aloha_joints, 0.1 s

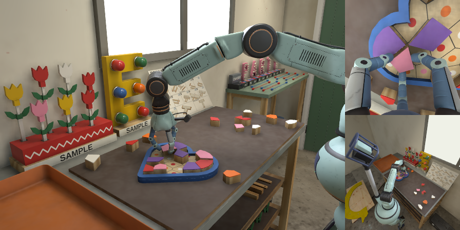R joints -34 59 55 -13 67 -53, 544 334 54, 0 -18 -98, -4 98 -18, 42, tips 0 -30 146, 24 14 146, -25 15 147. Torso joints 308. Base. Camera -68 1036 481, 61 -73 -31, -77 -64 -2
[-0.599, 1.036, 0.968, -0.218, 1.167, -0.920, 0.29, 0.000, -0.030, 0.146, 0.024, 0.014, 0.146, -0.025, 0.015, 0.147, 0.308, 0.000, 0.000, 0.000]

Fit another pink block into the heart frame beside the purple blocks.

[-0.599, 1.035, 0.969, -0.217, 1.166, -0.920, 0.20, 0.000, -0.029, 0.146, 0.023, 0.014, 0.146, -0.024, 0.015, 0.147, 0.308, 0.000, 0.000, 0.000]
